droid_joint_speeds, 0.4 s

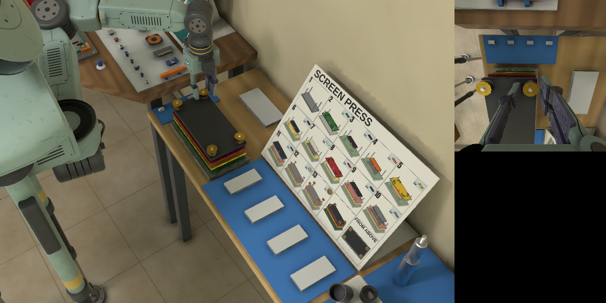R joints -80 109 82 115 70 89 -126, 628 145 105, 0 0 -100, 100 1 0, 36. Torso joints 530. Camera 154 -799 1099, 32 55 -77, 86 -51 -1

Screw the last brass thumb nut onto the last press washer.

[-0.01, 0.08, 0.06, 0.00, -0.05, -0.08, -1.30, 0.70, 0.002]
